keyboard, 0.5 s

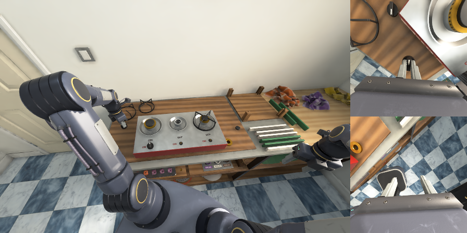R 521 521 177, 0 100 0, 88 0 -48, 64. L -327 586 450, 0 100 1, 72 1 -70, 11. Base. Head 19 48. Camera 1545, 0 75 66, 100 0 0

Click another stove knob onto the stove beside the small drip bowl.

L> d113 r29 s32 q16 x11
